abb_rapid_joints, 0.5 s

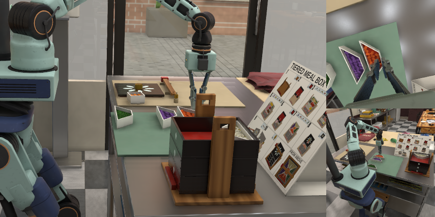R joints -44 61 -56 90 56 61 62, 571 82 75, -1 -1 -100, 100 1 -1, 11. Torso joints 378. Base. Camera 194 -1682 578, 14 95 -28, 99 -13 5
MoveAbsJ [-44.2,61.1,-56.1,90.3,56.0,60.9,61.8], vmax, fine, tool0;
g_MoveTo 11.0;
Set_torso [378.2];
Set_base [0.0,0.0,0.0];

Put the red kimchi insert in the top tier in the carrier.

MoveAbsJ [-43.5,62.2,-55.1,89.9,56.8,60.0,61.5], vmax, fine, tool0;
Set_base [0.0,0.2,0.0];
